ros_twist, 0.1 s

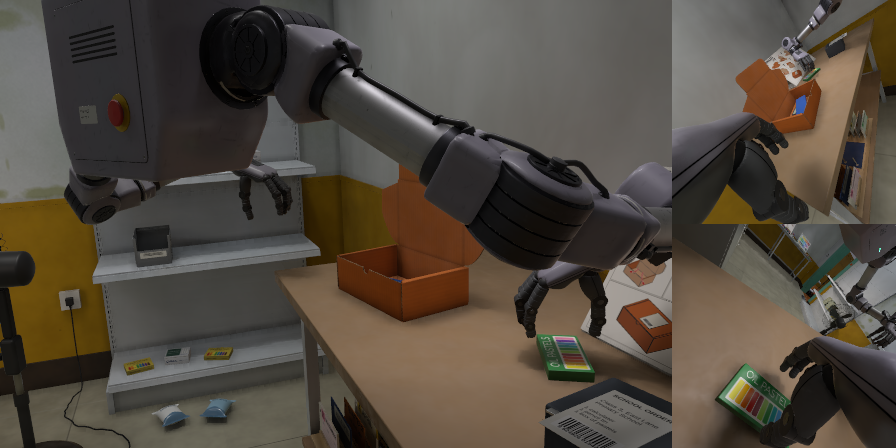R 335 -466 56, 14 7 -99, -48 88 0, 73, tips 15 3 124, 25 91 126, 5 91 125, -15 92 122, -37 88 109. L 412 256 152, 6 -17 -98, -30 94 -18, 73, tips 15 -3 125, 24 -90 126, 5 -91 126, -15 -91 122, -37 -89 109. Base. Camera -450 -730 387, 73 65 -21, 66 -75 -5

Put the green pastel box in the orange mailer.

right_twist: {linear: {x: -0.009, y: -0.004, z: -0.051}, angular: {x: 0.00, y: 0.00, z: 0.00}}
right_gripper: {position: 0.074}
right_thumb: {thumb_x: 0.000, thumb_y: 0.000, thumb_z: 0.000}
right_index: {index_x: 0.000, index_y: 0.000, index_z: 0.000}
right_middle: {middle_x: 0.000, middle_y: 0.000, middle_z: 0.000}
right_ring: {ring_x: 0.000, ring_y: 0.000, ring_z: 0.000}
right_little: {little_x: 0.000, little_y: 0.000, little_z: 0.000}
left_twist: {linear: {x: 0.000, y: 0.000, z: 0.000}, angular: {x: 0.00, y: 0.00, z: 0.00}}
left_gripper: {position: 0.073}
left_thumb: {thumb_x: 0.000, thumb_y: 0.000, thumb_z: 0.000}
left_index: {index_x: 0.000, index_y: 0.000, index_z: 0.000}
left_middle: {middle_x: 0.000, middle_y: 0.000, middle_z: 0.000}
left_ring: {ring_x: 0.000, ring_y: 0.000, ring_z: 0.000}
left_little: {little_x: 0.000, little_y: 0.000, little_z: 0.000}
cmd_vel: {linear: {x: 0.000, y: 0.000}, angular: {z: 0.00}}
